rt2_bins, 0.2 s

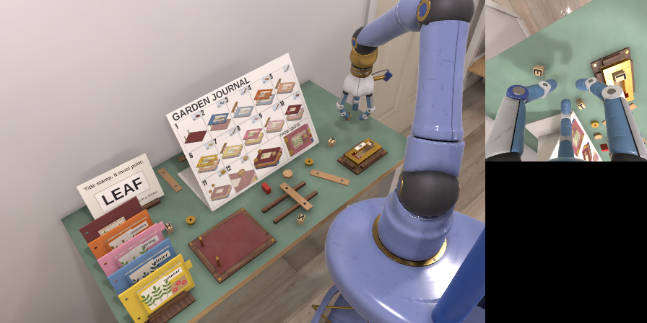R 344 -375 80, 0 -1 -100, -29 96 -1, 35, tips 0 -25 147, 22 13 147, -22 12 147. Base. Camera 44 602 908, 43 -55 -72, -83 -55 -8

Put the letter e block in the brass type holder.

0 149 109 124 130 127 107 193 128 128 128 128 128 128 128 128 128 128 128 128
